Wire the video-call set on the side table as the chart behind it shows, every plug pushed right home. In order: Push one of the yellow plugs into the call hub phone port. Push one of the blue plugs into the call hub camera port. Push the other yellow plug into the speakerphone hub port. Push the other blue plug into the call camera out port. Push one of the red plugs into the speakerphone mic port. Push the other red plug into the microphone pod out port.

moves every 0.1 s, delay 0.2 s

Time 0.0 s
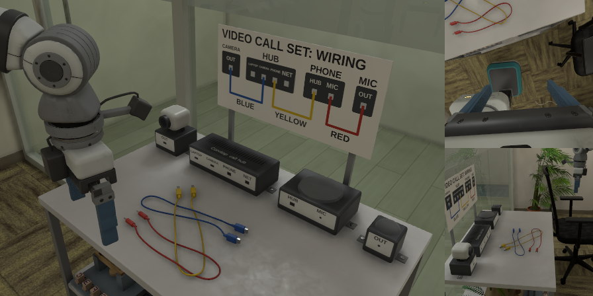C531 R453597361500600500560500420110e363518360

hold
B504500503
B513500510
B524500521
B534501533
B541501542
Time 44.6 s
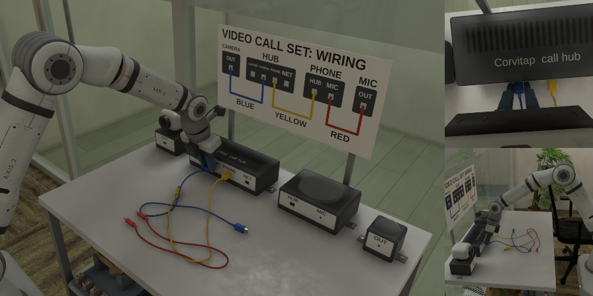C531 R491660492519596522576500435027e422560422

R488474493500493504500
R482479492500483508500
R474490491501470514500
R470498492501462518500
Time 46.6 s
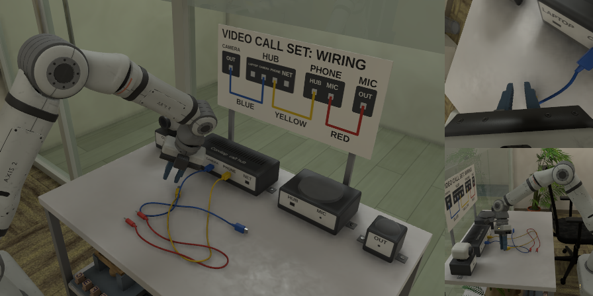C531 R466663481463591521592538500021e427561419

R516502495
R512501490
R506500486
R502499483
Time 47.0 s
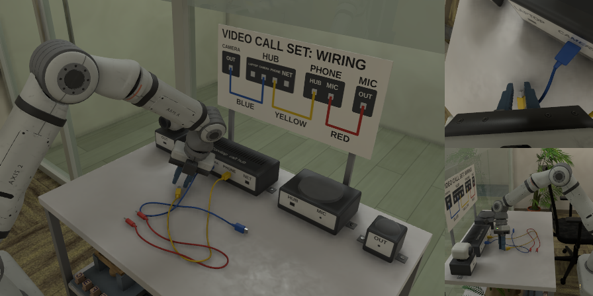C531 R472665479463591522593538498021e431563419

R500499484
R499500485
R499500489500501500500
hold
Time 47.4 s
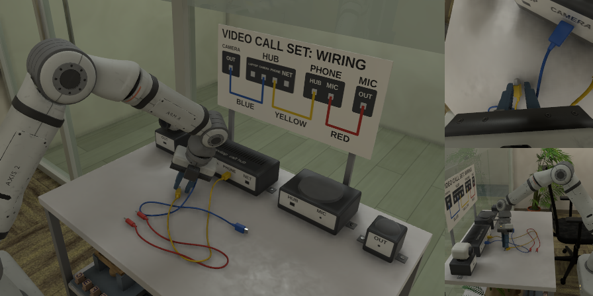C531 R473665472463591522593538498021e430561415

hold
hold
hold
R500501501
R500503501
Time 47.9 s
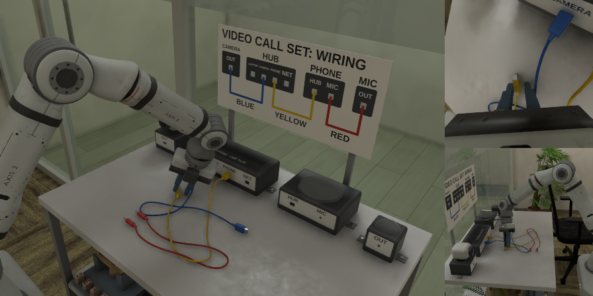C531 R472665471464591522593538497021e430561414

R499504500
R497503500
R495503500
R494503500
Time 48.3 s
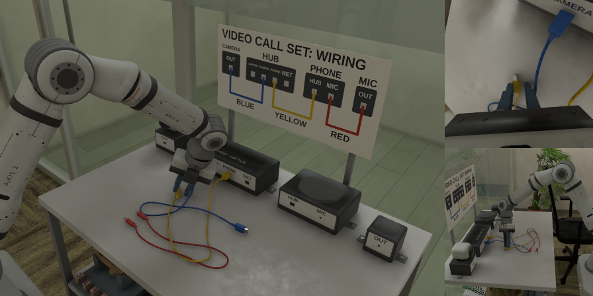C531 R472665471464590522592538497021e430561415

R494504500
hold
hold
hold
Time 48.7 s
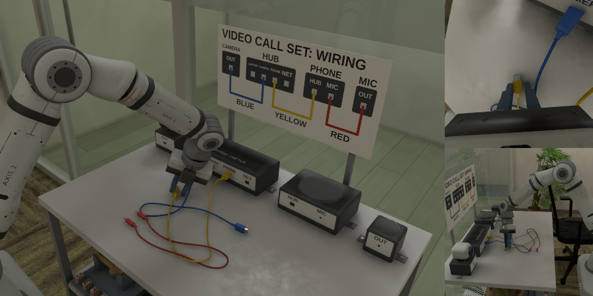C531 R470666471463590522592538497021e429561415

R499501500500500499497
hold
hold
hold
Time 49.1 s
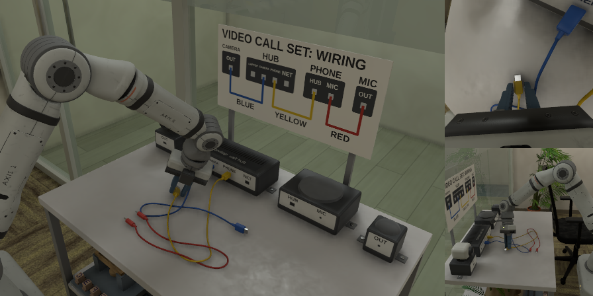C531 R470666471464591522593537497021e429560415

R500500500500500500497
hold
R500500500500500500497
hold
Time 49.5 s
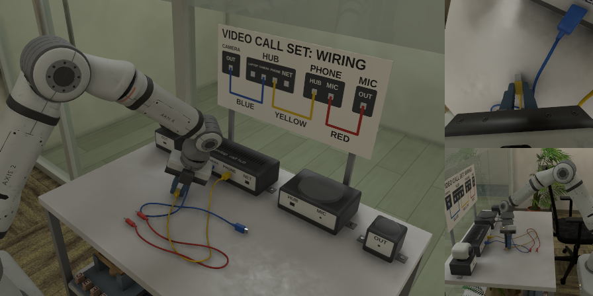C531 R470666471464591522593537497015e429560415

R500500500500500499500
R499501500500500494500
R497502500501500487500
R496503500501500482500
R496504500501500480500
R497504500501500482500
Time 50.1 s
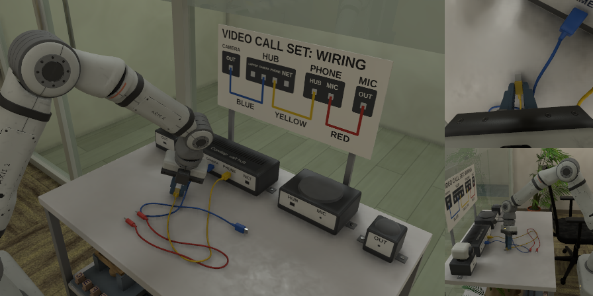C531 R469667471480595523598521497015e422556412

R498505500502500486500
R499504500503500492500
R499503499503500497496
R499503499502500500508
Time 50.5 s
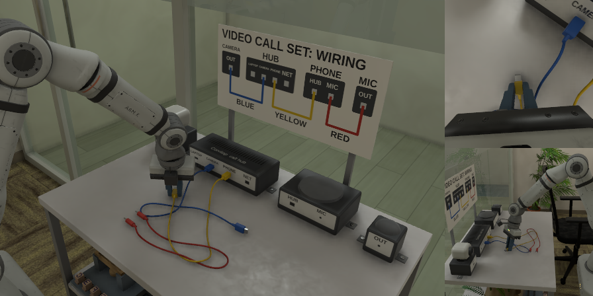C531 R469668471501596527600500497015e415552409

hold
hold
hold
hold
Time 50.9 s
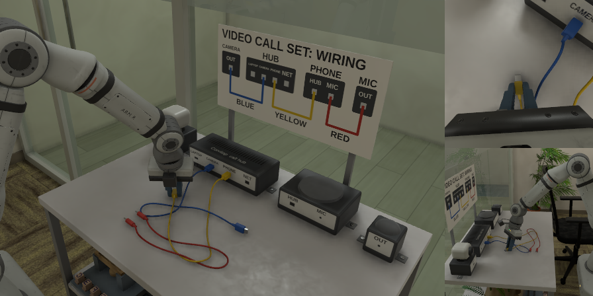C531 R469668471501596529600500497015e414552409

hold
R499502499500500500490
R499501499
R500493499
R502482498
R504469496
R508463493500501500500
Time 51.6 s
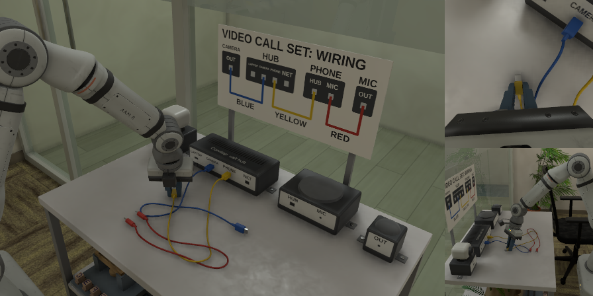C531 R469666471501596529600500497014e413551407

R516464485500504501500
R526470475500508501500
R534477467500512500500
R539483462499514500500
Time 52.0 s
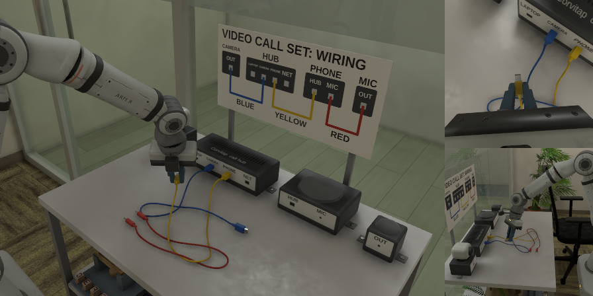C531 R474651466502596529600500493014e409548401

R541487459499514500500
R542489459500514500500
R543492459500515499500
R543495459499515499500
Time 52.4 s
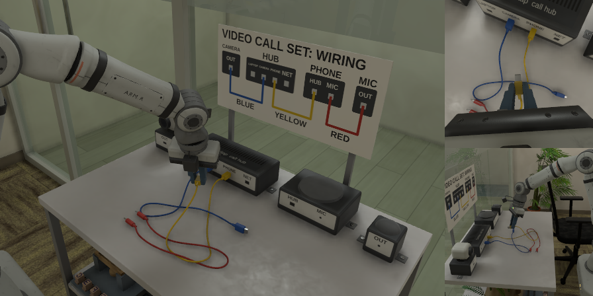C531 R488645452506596528597501476014e411548397

R543500460499513500500
R543504460500510500500
R544509461500509499500
R544512461500509499500
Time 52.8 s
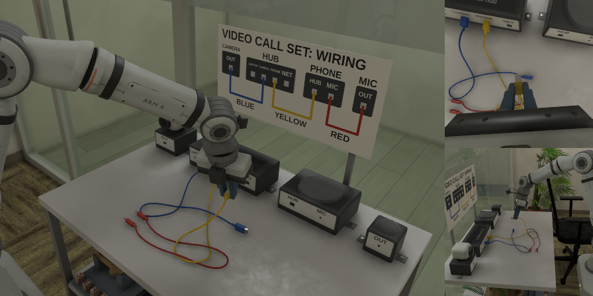C531 R509642432513596526589501454014e422551393

R543514462499509500500
R543516464499509500500
R541518474500509499500
R536520489500509499500
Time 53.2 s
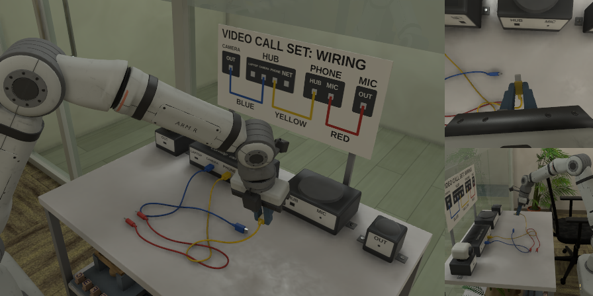C531 R528648416516596524582501443014e436558389

R518516518500506499500
R499512543
R489508554
R490508551500500500500
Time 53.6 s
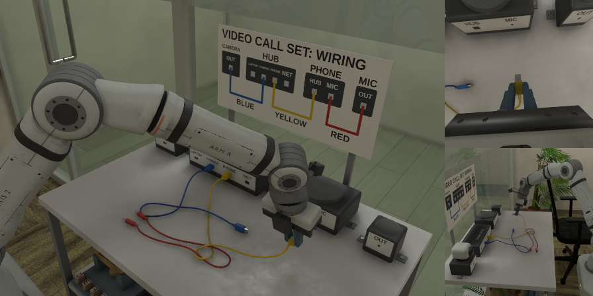C531 R540654414518596523576501435014e444564390

R496508541
R501507532
R504506525
R503505520
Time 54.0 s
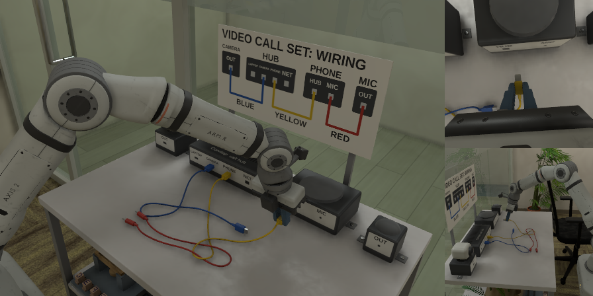C531 R536658436519596522576500435014e444566400

R502503511
hold
hold
hold
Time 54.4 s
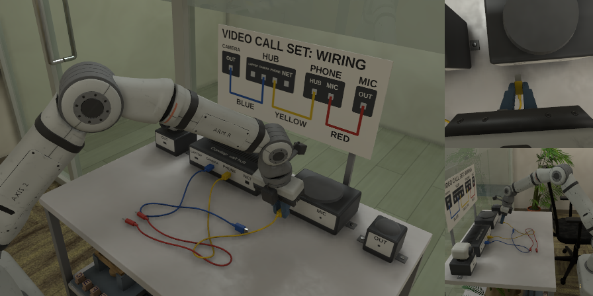C531 R538660443519596522576500435014e446568403

R504500503
R508501506501500499500
R509501507
R507500506501500499500
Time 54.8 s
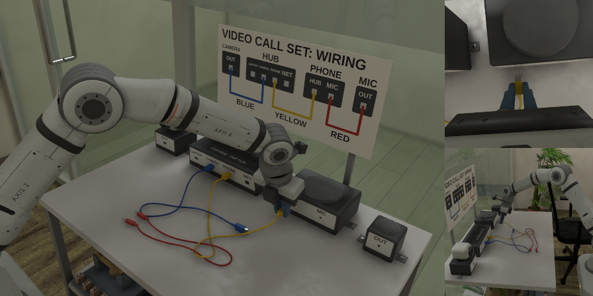C531 R539660444519596522576500435014e446569403

R505499506
R504500505
R504500505
R506501506
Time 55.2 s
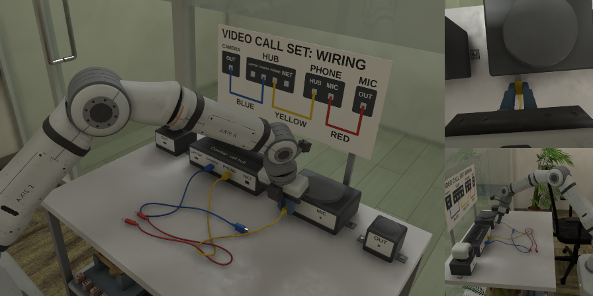C531 R542660446520595523576500435014e449571405

R506501507501500499500
R506501506
R507501507502500498500
R508501508
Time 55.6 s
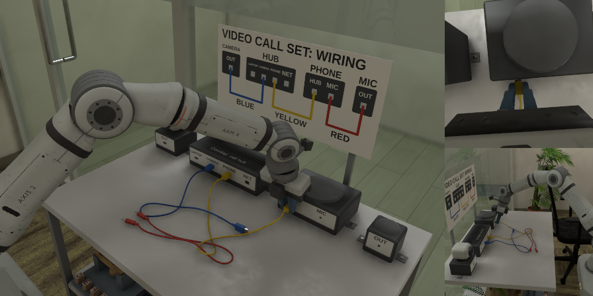C531 R543660448520595523576500435014e450573406

hold
hold
R504501504
R502501502
R500501500500500499500
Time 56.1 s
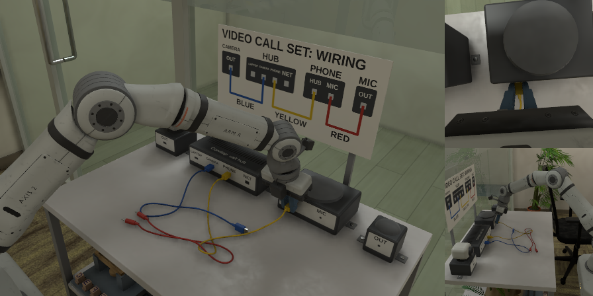C531 R543660449520595524576501435014e450573406

R499500499499500500500
R499500498
hold
hold
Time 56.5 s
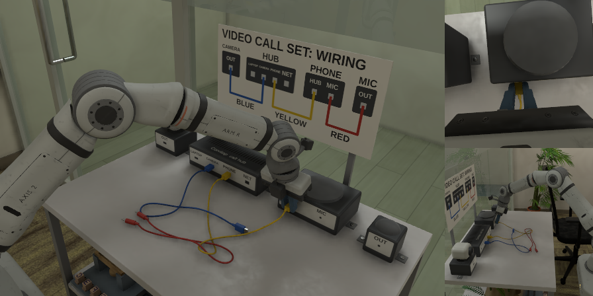C531 R543660448521595524576500435014e450573406

R499500498500500501510
R499500498500500501507
hold
hold
R499496499
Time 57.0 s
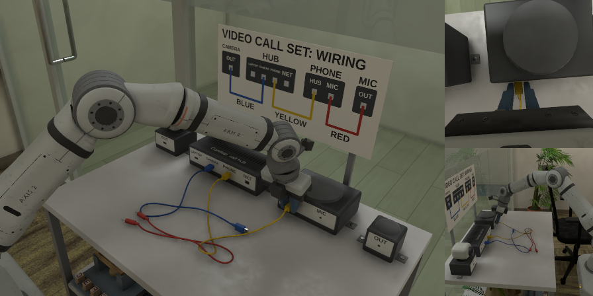C531 R543660448520595524576500435021e450573406

R497487497
R494479494500503500500
R491474492502507500500
R487479492505517500500
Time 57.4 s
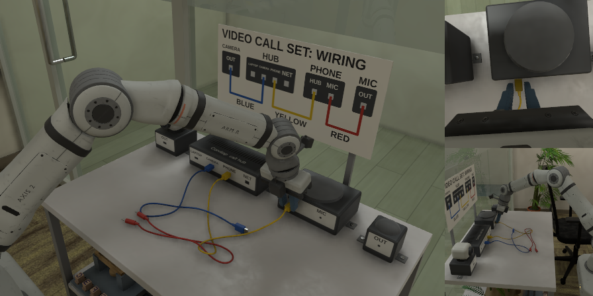C531 R542656447520595523575500434021e447570404

R484490492508531500500
R482498492510539500500
R481502492511542500500
R480502491511542501500
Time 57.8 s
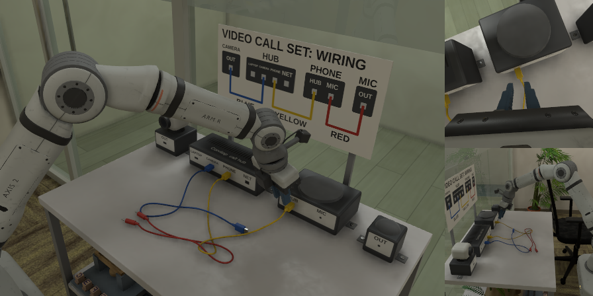C531 R536651444528593524550507413021e440564402

R480503492511542501500
R480503492511542500500
R480503491511542500500
R476504490510536501500
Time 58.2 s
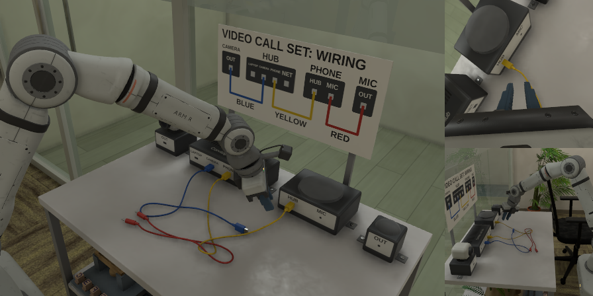C531 R528652440541590517490522403021e430556400

R469507488507527501500
R468507488505517500500
R473506490502508500500
R483505494
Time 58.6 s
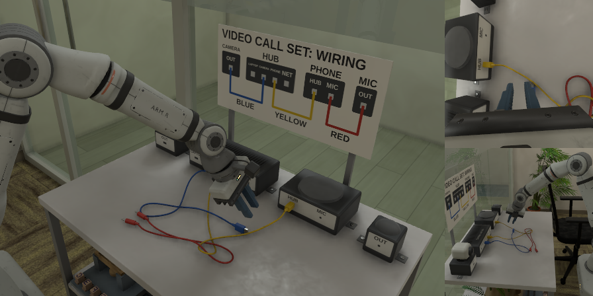C531 R515654435547588507446534423021e419551399

R492502498
hold
R500500500
hold
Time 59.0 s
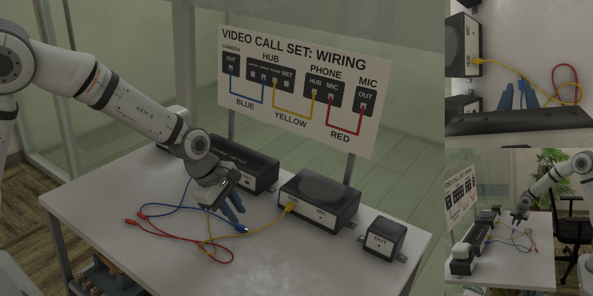C531 R511656433547588506445534424021e416550398

R500504500
R498512501
R498518502
R499519502
R499515501
